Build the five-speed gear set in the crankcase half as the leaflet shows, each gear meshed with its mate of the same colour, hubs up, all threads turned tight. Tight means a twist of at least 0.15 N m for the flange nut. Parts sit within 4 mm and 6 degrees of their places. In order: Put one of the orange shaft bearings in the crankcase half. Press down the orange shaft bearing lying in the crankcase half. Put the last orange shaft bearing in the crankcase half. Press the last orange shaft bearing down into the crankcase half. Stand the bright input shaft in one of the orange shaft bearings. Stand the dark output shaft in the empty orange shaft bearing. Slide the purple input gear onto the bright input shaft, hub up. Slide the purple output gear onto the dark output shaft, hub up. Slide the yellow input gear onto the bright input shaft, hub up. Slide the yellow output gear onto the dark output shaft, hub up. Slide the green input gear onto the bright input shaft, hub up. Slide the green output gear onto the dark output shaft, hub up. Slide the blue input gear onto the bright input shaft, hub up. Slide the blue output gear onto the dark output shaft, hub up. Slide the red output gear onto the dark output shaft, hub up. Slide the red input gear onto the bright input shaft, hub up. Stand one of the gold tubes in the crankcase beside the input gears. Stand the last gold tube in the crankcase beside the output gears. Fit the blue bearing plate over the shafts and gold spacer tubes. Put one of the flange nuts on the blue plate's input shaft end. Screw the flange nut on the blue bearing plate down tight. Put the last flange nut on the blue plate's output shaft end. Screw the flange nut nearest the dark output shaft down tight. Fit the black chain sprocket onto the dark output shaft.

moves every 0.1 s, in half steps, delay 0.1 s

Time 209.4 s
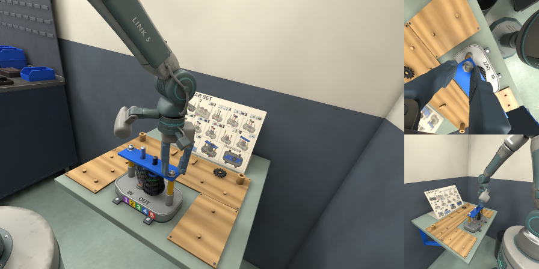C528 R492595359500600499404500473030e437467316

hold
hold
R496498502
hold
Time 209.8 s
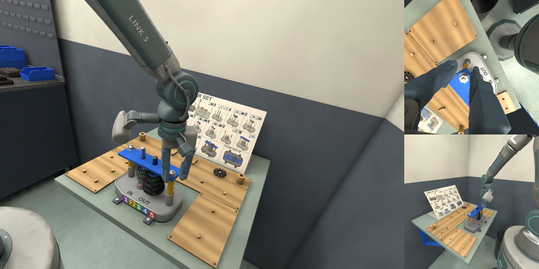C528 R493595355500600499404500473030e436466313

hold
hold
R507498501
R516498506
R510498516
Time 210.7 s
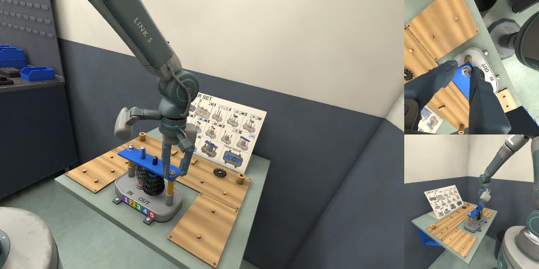C528 R492595360498600498404498473030e438467316

R493498508
R502498470
R510498443
R519498451
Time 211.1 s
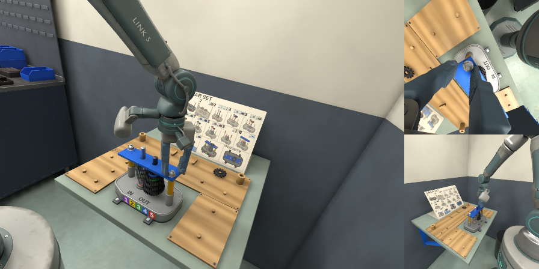C528 R492595359500600499404500473030e437467316

R520498483
R510498516
R505498534
R500498548
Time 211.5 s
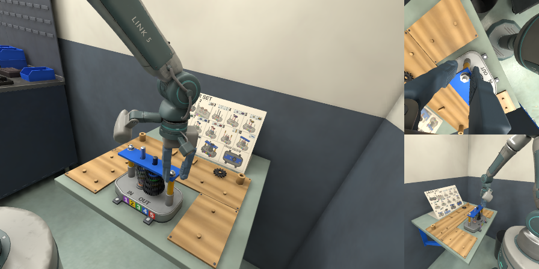C528 R493595356499600499404498472030e438467314

R499498550
R495498533
R492498509
R501498472
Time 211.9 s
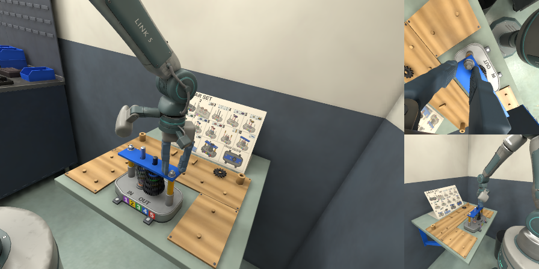C528 R492595362499600499404499473030e438467317

R510498443
R519498451
R520498483
R511498518
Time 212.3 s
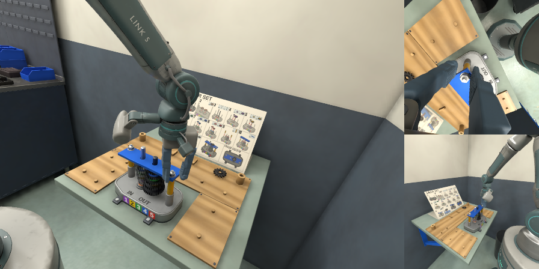C528 R494595354499600500404499473030e437466313

R504498535
R500498548
R498498551
R494498534
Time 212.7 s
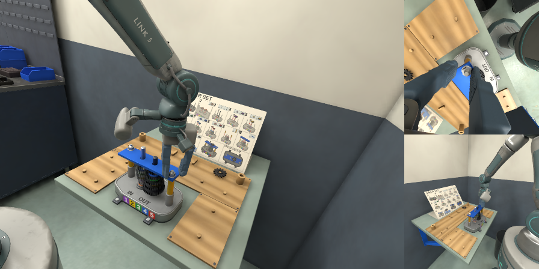C528 R492595359498600498404498472030e438467316

R494498510
R501498472
R509498444
R518498452
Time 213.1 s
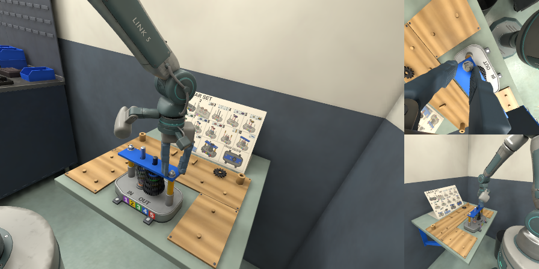C528 R492595359500600499404499473030e437467316

R520498486
R511498518
R505498534
R500498548
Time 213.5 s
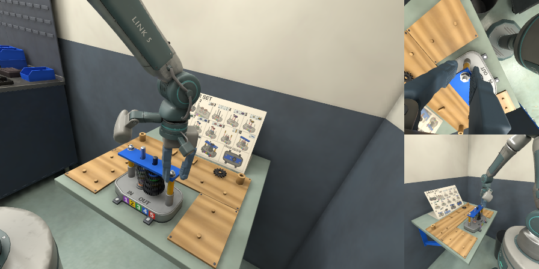C528 R493595356498600499404498472030e438467314

R498498551
R494498537
R491498516
R501498477
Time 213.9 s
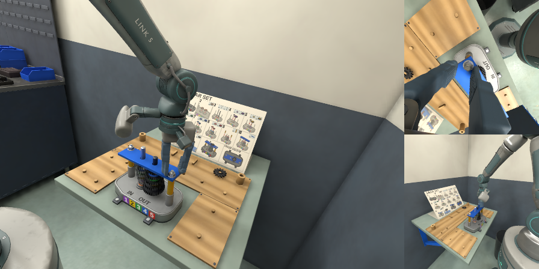C528 R492595362499600498404499473030e438467317

R509498447
R507498450
R503498476
hold
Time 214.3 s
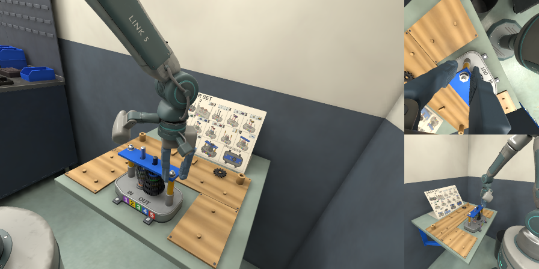C528 R493595354500600500404500473030e436466313

hold
hold
hold
R497492503496494510497
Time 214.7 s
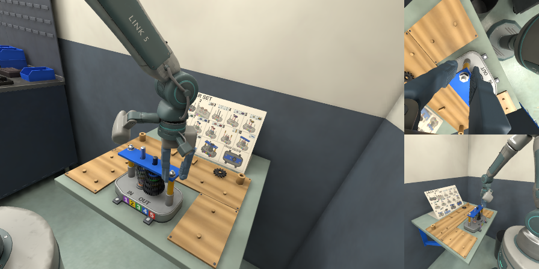C528 R493595355500600499404500473030e436466313

R496486507493486523492
R498486509491482529500
R496492507489482528500
R493496508488482526500
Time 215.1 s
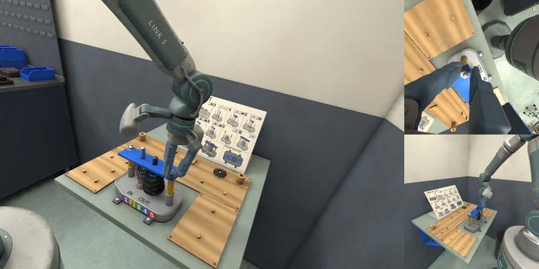C528 R493593356485599494408484464022e441468316

R493498508489482525500
R495504503494488516500
R496510499498496506500
R495508496
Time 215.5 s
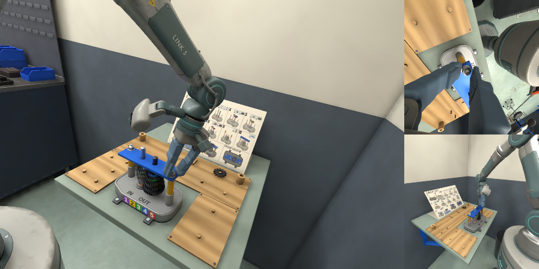C528 R492594358472595485416469457022e449473322

R497506497
hold
R497504497499500502486
R495504496
hold
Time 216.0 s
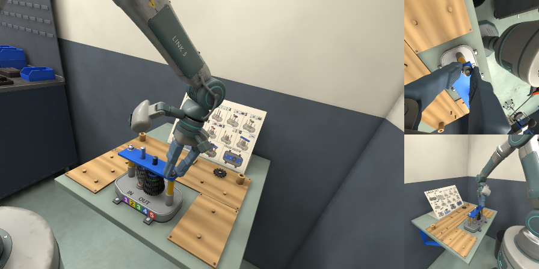C528 R492594358473595486415469457021e450473323

hold
hold
hold
R497502497501508498500
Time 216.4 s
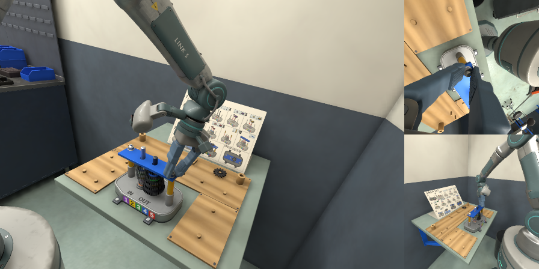C528 R493594358472595485416468457015e450474323

R498502499501516498500
R498502499501522498500
R498502499498522499500
R498498499500500500500
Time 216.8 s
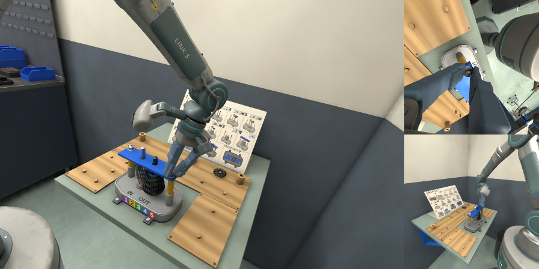C528 R493594358471595488412468465015e451474323

hold
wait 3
R498498499501498498510
R498498499501498498509
hold
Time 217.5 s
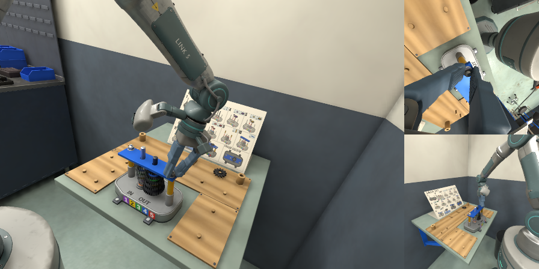C528 R493594358470595487413468464015e451474323

hold
hold
R498502499500500500500
R498502499
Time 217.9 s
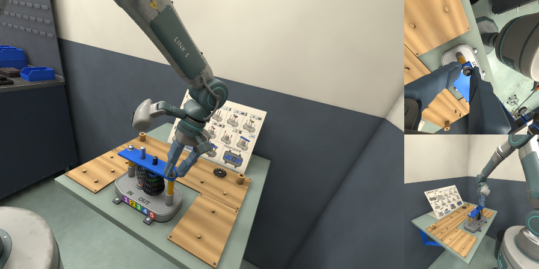C528 R493594358471595488413468463022e451474323

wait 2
R495500496
R493496496
R493472496
R497448500
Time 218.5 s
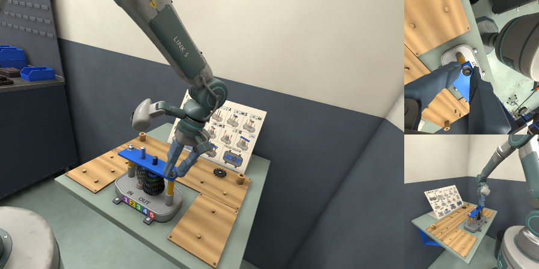C528 R492594358471595488413469463024e450473322

R509442514501500498500
R526460531501498496540
R544490552502496494540
R557518569504496493540
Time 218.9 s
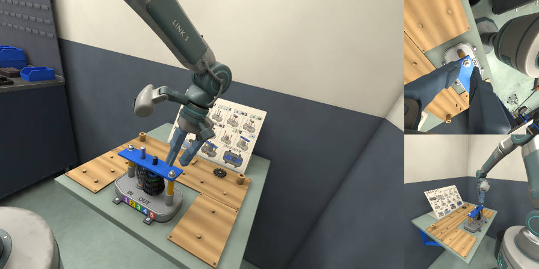C528 R495585361472595488412470463024e448472321

R560538574505496491532
R560546574504494490500
R558550570505494488500
R557554571506496490500
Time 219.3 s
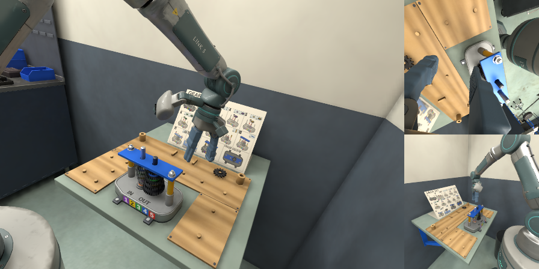C528 R507591375478597489412475459065e457480331

R557556569506496490500
R557560569505496491500
R555562567505496491500
R555562567506496490500
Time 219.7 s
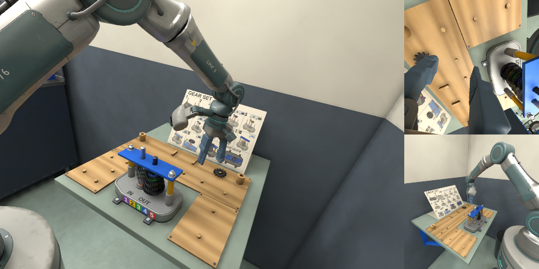C528 R519603390484598491412481456065e466492341

R554562566506496490500
R551562560505496491500
R543556551505496491500
R531544538
